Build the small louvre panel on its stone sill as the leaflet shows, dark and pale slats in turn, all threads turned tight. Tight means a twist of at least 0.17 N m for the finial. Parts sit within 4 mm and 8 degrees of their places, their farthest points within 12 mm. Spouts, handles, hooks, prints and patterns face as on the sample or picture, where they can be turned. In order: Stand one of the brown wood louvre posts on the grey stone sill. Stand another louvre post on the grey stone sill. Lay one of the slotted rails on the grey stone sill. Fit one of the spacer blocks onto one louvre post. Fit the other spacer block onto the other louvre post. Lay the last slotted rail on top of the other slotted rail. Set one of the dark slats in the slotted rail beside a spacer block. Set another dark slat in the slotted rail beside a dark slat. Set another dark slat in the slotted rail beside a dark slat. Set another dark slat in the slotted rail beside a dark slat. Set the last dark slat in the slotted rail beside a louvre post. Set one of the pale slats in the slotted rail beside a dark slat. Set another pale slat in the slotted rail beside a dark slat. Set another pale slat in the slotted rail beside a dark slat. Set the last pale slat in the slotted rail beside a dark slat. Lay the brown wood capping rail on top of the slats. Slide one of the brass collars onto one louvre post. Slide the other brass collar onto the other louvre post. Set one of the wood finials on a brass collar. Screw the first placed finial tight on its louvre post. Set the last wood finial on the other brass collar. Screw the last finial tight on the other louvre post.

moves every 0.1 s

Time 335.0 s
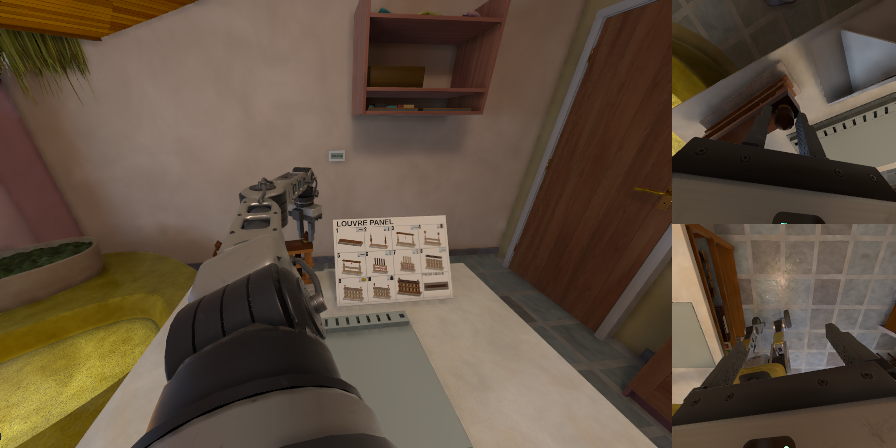C525 R583548198500600500533500406110e574516130 L472597424500600500584500445034e464541352 E571525

L500500500500443500500
L500500500500443500500
L500500500500444500500
L500500500500444499500
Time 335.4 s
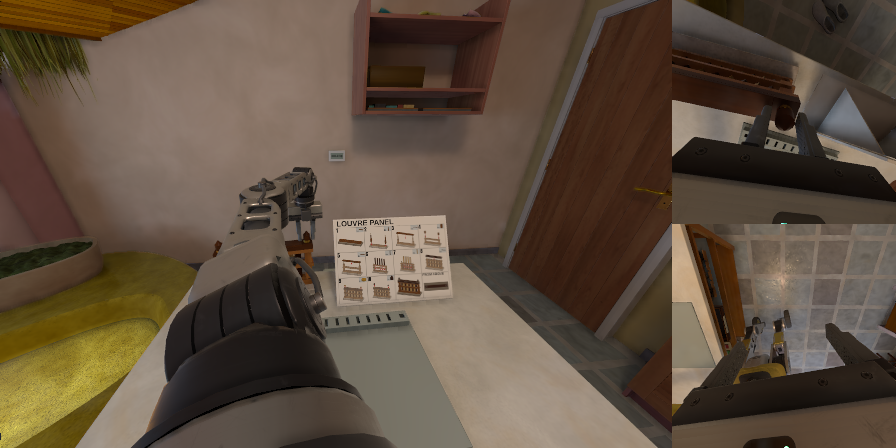C525 R583548198500600500533500406110e574516130 L472597424500600500594500535034e464541352 E571525

L500500500500443499500
L499500500500443500500
L500500500500443500500
L500500500500443500500
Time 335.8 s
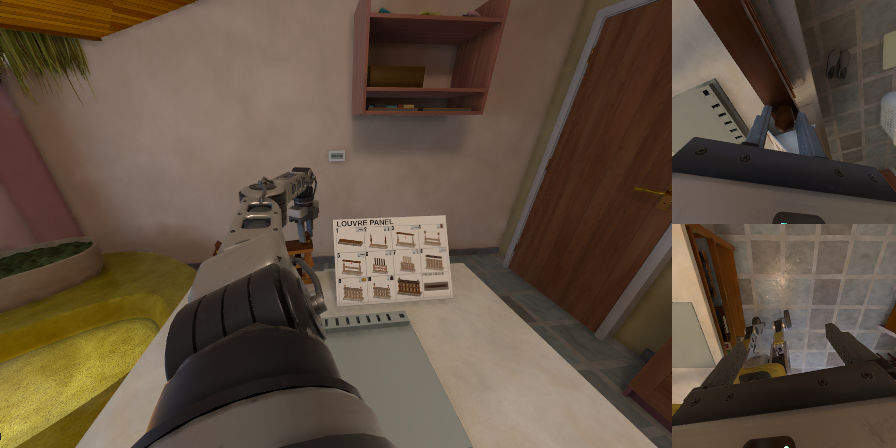C525 R583548198500600500533500406110e574516130 L472597424500600501537499593034e463540352 E571525

L500500499499443500500
L500500499499443500500
L501500500500444500500
L500500500500447500500
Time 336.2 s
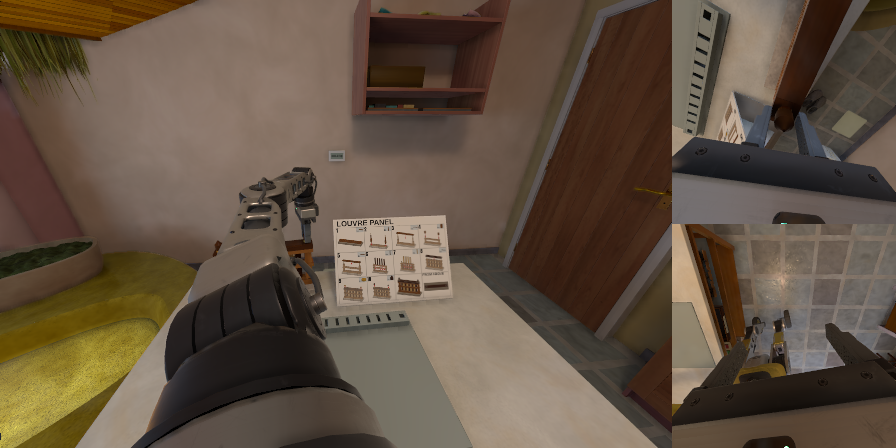C525 R583548198500600500533500406110e574516130 L472597424500600500456500590034e463540352 E571525

L500500500500453500500
L500500500500471500500
hold
hold
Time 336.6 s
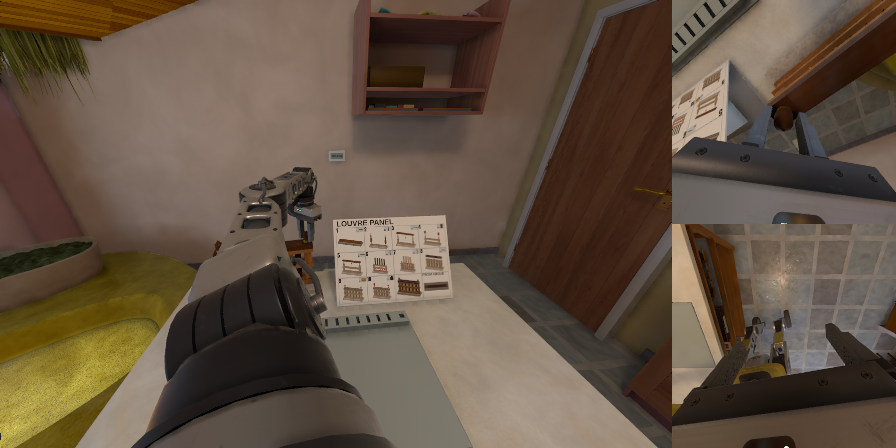C525 R583548198500600500533500406110e574516130 L472597424500600500421500562034e463540352 E571525

L500500500500500500484
hold
hold
hold
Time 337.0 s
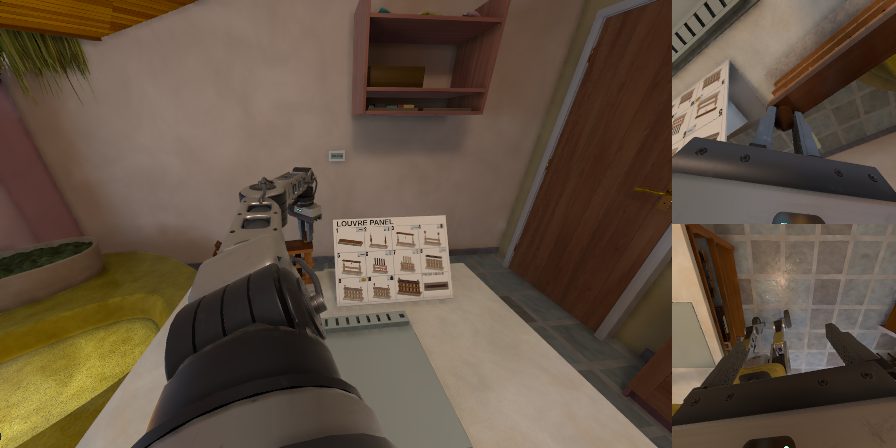C525 R583548198500600500533500406110e574516130 L472597424500600500421500561024e463540352 E571525

L500500500500503500492
L500500500500519500500
L500500500500538500500
L500500500500550500500
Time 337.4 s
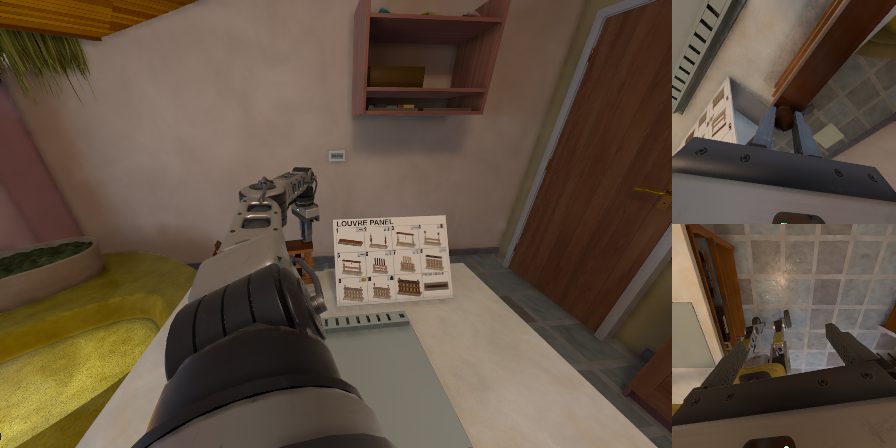C525 R583548198500600500533500406110e574516130 L472597424500600500449500586024e463540352 E571525

L500500500500554500500
L500500500500556500500
L500500500500557500500
L500500500500557500500
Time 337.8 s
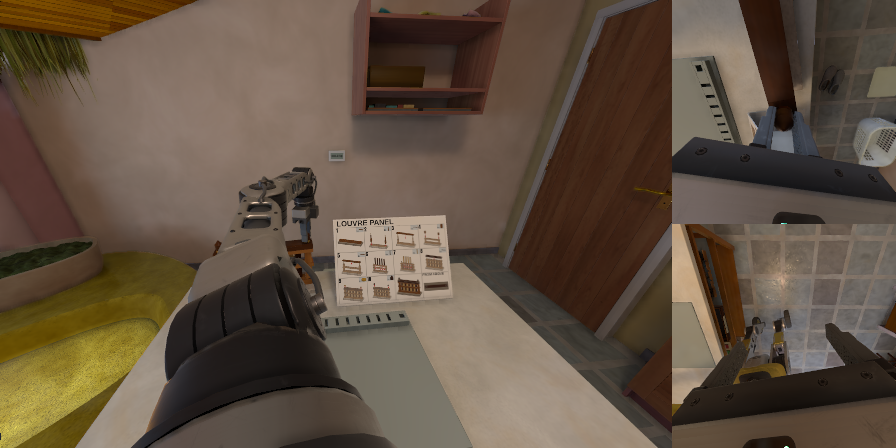C525 R583548198500600500533500406110e574516130 L472597424500600500529500596024e463540352 E571525

L500500500500557500500
L500500500500557500500
L500500500500557500500
L500500500500557500500
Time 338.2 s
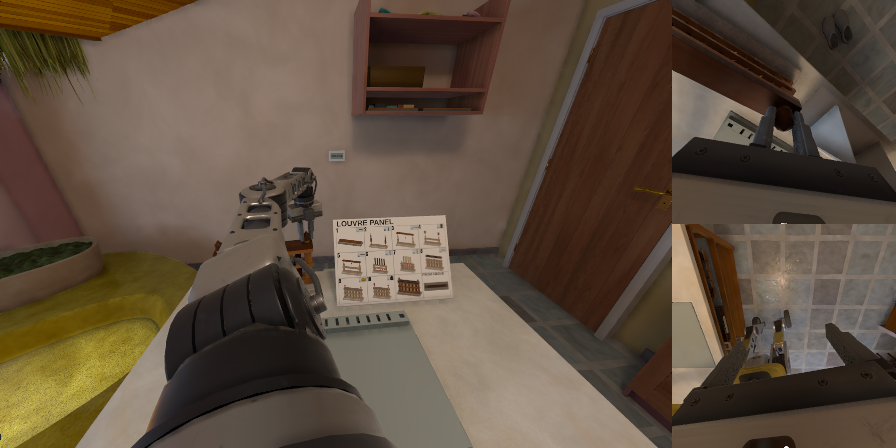C525 R583548198500600500533500406110e574516130 L472597424500600500590499543024e463541352 E571525

L500500500500557500500
L500500499500557500500
L499501499500557500500
L499501500500557500500
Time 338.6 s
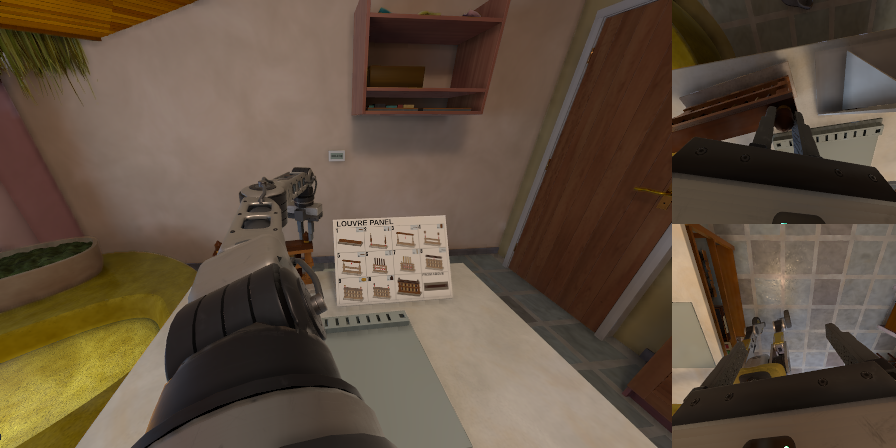C525 R583548198500600500533500406110e574516130 L472597424501600500592500461024e463540352 E571525

L499501500500557500500
L499501500500557501500
L499501500500557501500
L499501500500557500500
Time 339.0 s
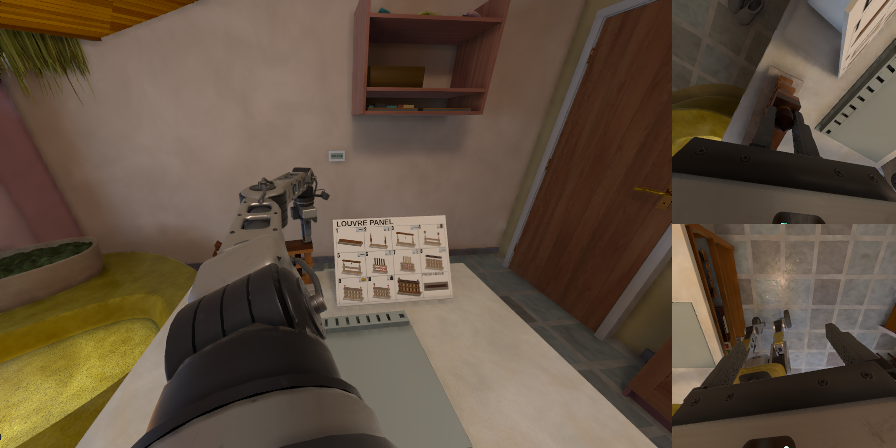C525 R583548198500600500533500406110e574516130 L472597424500600500533500406024e463541352 E571525

L499501500500557500500
L499501500500557500500
L499501500500557500500
L499501500500557500500
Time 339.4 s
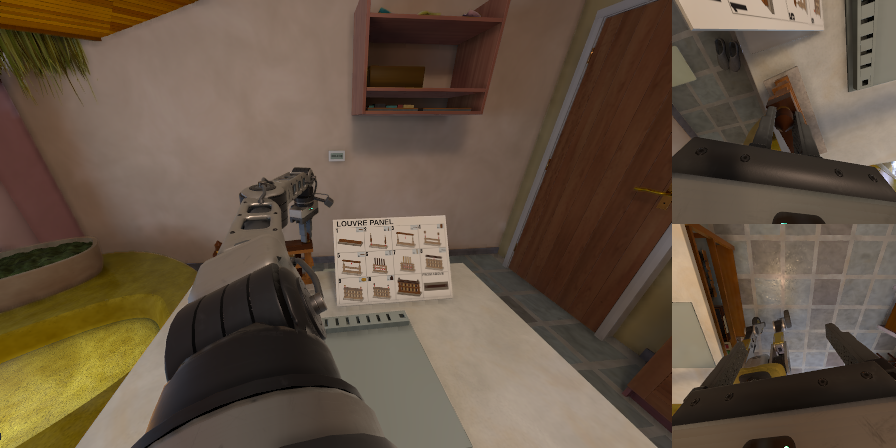C525 R583548198500600500533500406110e574516130 L472597424500600500452500412024e463541352 E571525

L499501500500556500500
L499501500500553500500
L499501500500546500500
L500501500500528500500
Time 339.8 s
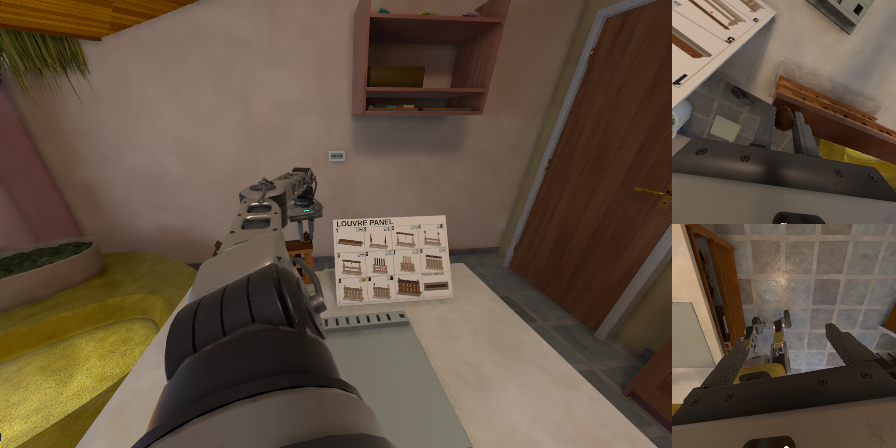C525 R583548198500600500533500406110e574516130 L472597424500600500406500465024e463541352 E571525

L500501500500511500500
hold
hold
L500501500500499500511
